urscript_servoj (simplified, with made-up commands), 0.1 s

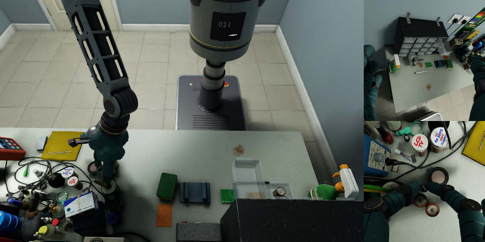R joints 37 70 25 79 75 -51 26, 793 -522 837, 20 -41 -89, -90 -44 0, 13, tips 0 -22 231, 37 147 221, 0 19 234, -37 146 221. L joints 13 13 -18 118 71 39 -8, 714 333 1324, 66 -47 -58, -27 -88 39, 202, tips 0 120 232, 37 -117 234, 0 -117 234, -37 -117 234. Torso joints 282. Camera 1118 -192 1628, -57 -2 -82, -2 100 -1
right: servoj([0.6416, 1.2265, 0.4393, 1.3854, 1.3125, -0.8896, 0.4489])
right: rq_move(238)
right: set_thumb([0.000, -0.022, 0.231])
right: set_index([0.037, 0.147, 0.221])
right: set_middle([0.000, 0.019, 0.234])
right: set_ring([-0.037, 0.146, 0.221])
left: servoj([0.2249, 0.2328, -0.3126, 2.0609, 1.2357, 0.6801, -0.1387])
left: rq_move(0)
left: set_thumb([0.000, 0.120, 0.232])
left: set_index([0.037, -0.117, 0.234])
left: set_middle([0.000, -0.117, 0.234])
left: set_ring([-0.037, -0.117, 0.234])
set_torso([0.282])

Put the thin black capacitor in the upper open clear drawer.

right: servoj([0.6342, 1.1572, 0.4586, 1.4345, 1.3659, -0.9165, 0.4227])
right: rq_move(255)
right: set_thumb([0.000, -0.010, 0.227])
right: set_index([0.037, 0.138, 0.226])
right: set_middle([0.000, -0.001, 0.226])
right: set_ring([-0.037, 0.135, 0.227])
